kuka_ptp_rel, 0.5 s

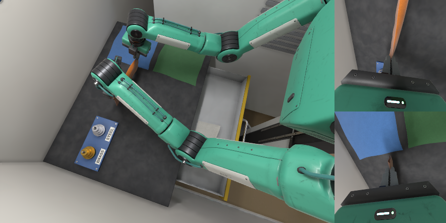R joints 32 -8 -18 77 -1 -97 110, 682 -59 961, 22 0 -98, -98 0 -22, 3. L joints 31 0 -15 82 5 -99 -75, 682 151 959, 21 -1 -98, -98 0 -21, 3. Torso joints 828. Base. Camera 365 321 1606, 11 -27 -96, -92 -39 0

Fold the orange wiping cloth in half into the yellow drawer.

R: PTP_REL {A1 0.76, A2 -0.15, A3 0.17, A4 -1.84, A5 0.14, A6 0.75, A7 -0.06}
R: GRIP(3.2)
L: PTP_REL {A1 0.74, A2 -0.11, A3 0.12, A4 -1.82, A5 0.16, A6 0.75, A7 -0.21}
L: GRIP(3.2)
SET_base({forward -116.2, left -24.4, turn_left -3.70})
